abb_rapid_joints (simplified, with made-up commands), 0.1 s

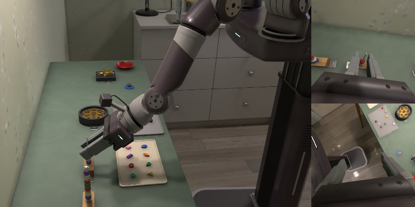R joints -13 -5 18 140 55 30 66, 280 -45 291, 6 43 -90, 98 -21 -4, 94. L joints 32 55 53 42 125 29 31, 608 423 68, 79 2 -61, 2 -100 0, 23. Torso joints 828. Base. Camera 504 1166 582, -8 -89 -46, -100 7 3
T_ROB_R: MoveAbsJ [-12.7,-5.0,18.1,139.5,55.4,29.7,65.5], v10, fine, tool0;
T_ROB_R: g_MoveTo 94.0;
T_ROB_L: MoveAbsJ [31.8,54.6,52.9,42.2,124.7,29.3,31.4], v10, fine, tool0;
T_ROB_L: g_MoveTo 23.3;
Set_torso [828.2];
Set_base [0.0,0.0,0.0];

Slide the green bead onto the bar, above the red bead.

T_ROB_R: MoveAbsJ [-12.7,-5.0,18.1,139.5,55.5,29.7,65.5], v10, fine, tool0;
T_ROB_L: MoveAbsJ [32.2,53.1,54.2,43.0,125.0,29.7,30.7], v60, fine, tool0;
